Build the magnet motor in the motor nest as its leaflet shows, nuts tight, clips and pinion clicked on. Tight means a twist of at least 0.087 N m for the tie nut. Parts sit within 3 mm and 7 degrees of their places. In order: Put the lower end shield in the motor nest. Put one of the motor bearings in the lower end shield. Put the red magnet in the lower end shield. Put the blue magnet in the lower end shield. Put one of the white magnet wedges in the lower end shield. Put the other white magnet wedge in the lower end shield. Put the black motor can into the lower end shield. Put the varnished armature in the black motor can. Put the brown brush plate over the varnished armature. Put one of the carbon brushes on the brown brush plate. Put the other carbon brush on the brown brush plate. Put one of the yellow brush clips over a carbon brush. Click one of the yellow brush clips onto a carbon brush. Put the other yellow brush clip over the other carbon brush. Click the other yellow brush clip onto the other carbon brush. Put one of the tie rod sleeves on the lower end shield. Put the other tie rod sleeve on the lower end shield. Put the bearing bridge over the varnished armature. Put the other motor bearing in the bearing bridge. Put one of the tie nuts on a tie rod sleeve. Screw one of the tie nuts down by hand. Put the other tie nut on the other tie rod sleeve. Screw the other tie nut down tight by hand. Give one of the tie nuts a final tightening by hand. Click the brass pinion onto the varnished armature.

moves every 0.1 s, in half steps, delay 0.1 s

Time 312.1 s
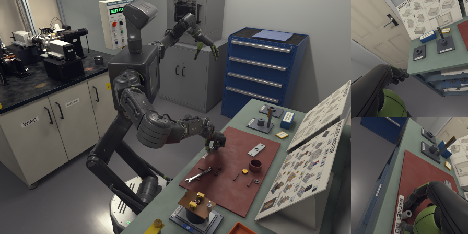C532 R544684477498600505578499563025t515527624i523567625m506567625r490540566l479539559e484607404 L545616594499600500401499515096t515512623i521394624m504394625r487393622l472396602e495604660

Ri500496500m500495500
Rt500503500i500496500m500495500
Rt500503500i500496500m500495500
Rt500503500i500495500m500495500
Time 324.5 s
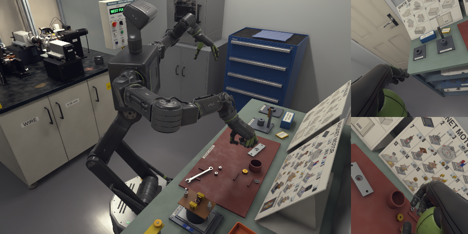C532 R572662453499600497591500459018t517524606i517570608m506544574r490540566l478539559e494597409 L545616594499600500401499515096t515512623i521394624m504394625r487393622l472396602e495604660

R576522573499536502500e607510603
R576524573499536502500
R569534568497532501500
R558546559498528499500
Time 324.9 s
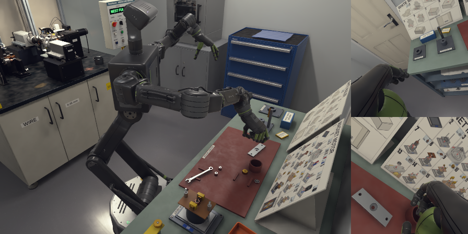C532 R589668469496600497576501436019t517523607i517571608m506544574r490540566l478539559e517599431 L545616594499600500401499515096t515512623i521394624m504394625r487393622l472396602e495604660

R538554538498520499500
R519552517500510500500
R506532502
R499510497
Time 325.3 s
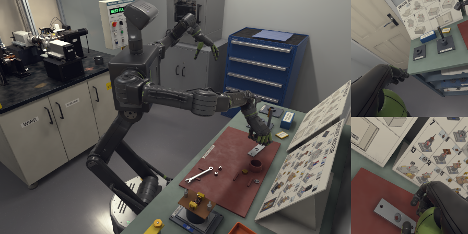C532 R597679477494600497568502426019t517523607i517571608m506544574r490540566l478539559e526608448 L545616594499600500401499515096t515512623i521394624m504394625r487393622l472396602e495604660

hold
hold
R498498499
hold
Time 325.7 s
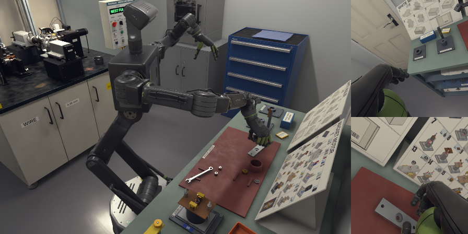C532 R597679477495600497568502427019t517523607i517571608m506544574r490540566l478539559e526609448 L544616594499600500401499515096t515512623i521394624m504394625r487393622l472396602e495604660

R497498497
hold
R497498497
hold
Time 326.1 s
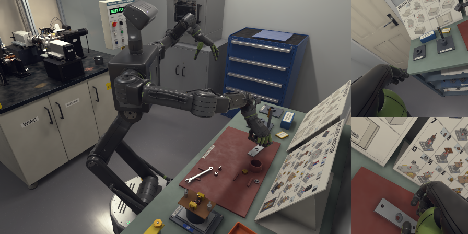C532 R597680476495600497568502427019t517523607i517571608m506544574r490540566l478539559e526609448 L545616594499600500401499515096t515512623i521394624m504394625r487393622l472396602e495604660

hold
R496516498
R496532498e504516510
R496538498e504514512
R496532498e502516510
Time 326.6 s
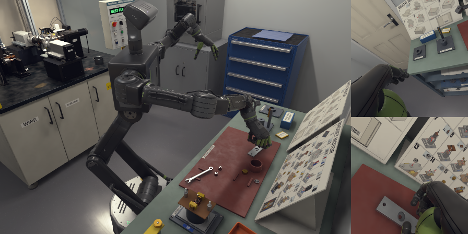C532 R597683476495600497568502427019t517523607i517571608m506544574r490540566l478539559e526611448 L545616594499600500401499515096t515512623i521394624m504394625r487393622l472396602e495604660

R496526498
R498518499
R498506499
hold
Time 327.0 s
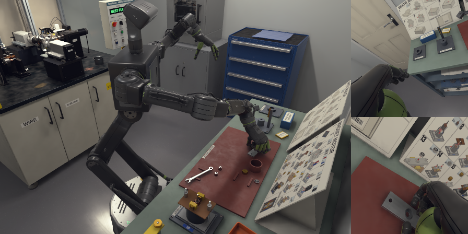C532 R597689476495600497568502427019t517523607i517571608m506544574r490540566l478539559e527614450 L545616594499600500401499515096t515512623i521394624m504394625r487393622l472396602e494604660

hold
hold
Rt501505500i501490500
hold
Rt500502500i500500499
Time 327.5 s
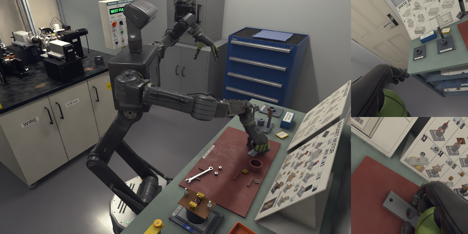C532 R597690476495600497568502427017t517524607i517569608m506544574r490540566l478539559e526614450 L545616594499600500401499515096t515512623i521394624m504394625r487393622l472396602e494604660

Rt500503499i500500498m500500499
Rt500506497i501497497m500500497r500500497l501501498
Ri501494498
R498496499t500505498m500500497r500500497l501500497
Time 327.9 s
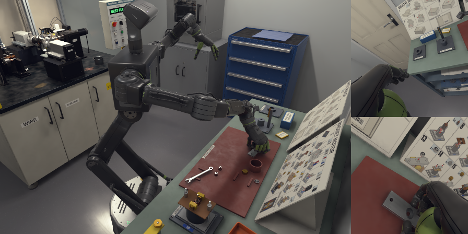C532 R597690476495600497568502427015t517526606i517568608m506544572r490540564l479540558e526614450 L545616594499600500401499515096t515512623i521394624m504394625r487393622l472396602e494604660

R498490499i501494498m500500497r500500497l500500498
R498482499m500500497l500500498
R499478497m500500497r500500497l500500498
R499480497
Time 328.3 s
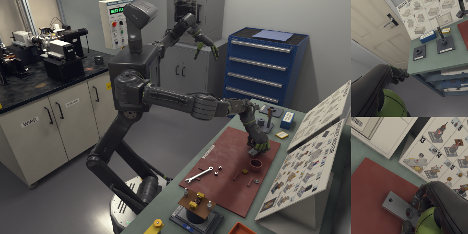C532 R597688476495600497568502427015t517525606i517568608m506544569r490540561l479540555e526613449 L545616594499600500401499515096t515512623i521394624m504394625r487393622l472396602e494604660

Rm500500497r500501497l500501498
hold
R496498498m500500497r500501498l500501498
hold
